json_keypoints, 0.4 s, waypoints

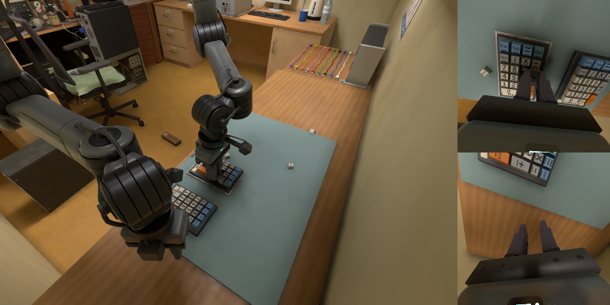R 348 -270 100, 0 0 -100, 87 49 0, 28. L 291 -26 51, 0 0 -100, 0 -100 0, 16. Base. Camera 526 -348 537, -35 61 -71, 85 52 2
{"right": {"points": [348.2, -270.9, 219.9, 327.2, -282.3, 99.9, 369.1, -258.4, 100.0]}, "left": {"points": [291.0, -26.0, 170.6, 291.4, -43.7, 50.6, 291.4, -7.6, 50.7]}, "base": [0.0, 0.0, 0.000]}

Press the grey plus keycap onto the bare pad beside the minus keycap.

{"right": {"points": [348.1, -270.9, 219.9, 327.0, -282.3, 99.9, 368.9, -258.5, 99.9]}, "left": {"points": [290.8, -25.8, 155.8, 291.2, -38.9, 35.8, 291.2, -12.6, 35.8]}, "base": [0.0, 0.2, 0.000]}
